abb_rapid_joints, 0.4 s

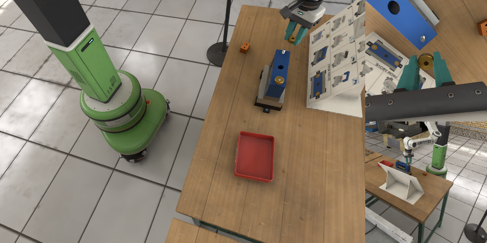R joints -63 69 83 77 -68 -91 -76, 838 200 1012, 1 0 -100, -90 44 0, 28. Torso joints 568. Base. Camera 796 -507 1561, -27 40 -87, 90 43 -8
MoveAbsJ [-63.3,69.5,83.4,76.5,-68.3,-91.1,-75.9], vmax, fine, tool0;
g_MoveTo 28.0;
Set_torso [567.6];
Set_base [0.0,0.0,0.0];

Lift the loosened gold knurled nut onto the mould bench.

MoveAbsJ [-62.8,72.2,87.6,71.6,-71.8,-86.2,-22.1], vmax, fine, tool0;
g_MoveTo 0.0;
Set_base [0.0,0.1,0.0];
